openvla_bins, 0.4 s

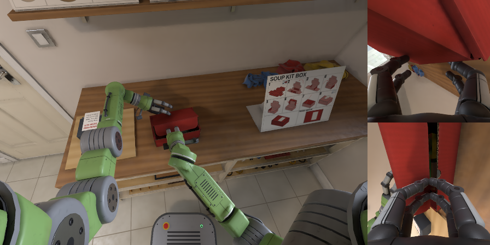R -53 54 746, -19 -27 94, 15 94 30, 0, tips 18 -5 146, 18 7 147, -18 7 148, -18 -3 147. L -98 -63 838, 81 29 51, -53 -2 85, 73, tips 19 42 146, 18 -47 146, -18 -47 147, -18 47 146. Base. Head 0 55. Camera 749, 0 -57 -82

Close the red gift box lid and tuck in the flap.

128 129 130 136 127 129 0 128 130 127 128 125 126 128 125 126 128 130 126 128 128 128 131 129 128 154 128 132 129 128 128 128 128 128 128 128 128 128 128 128 128 128 128
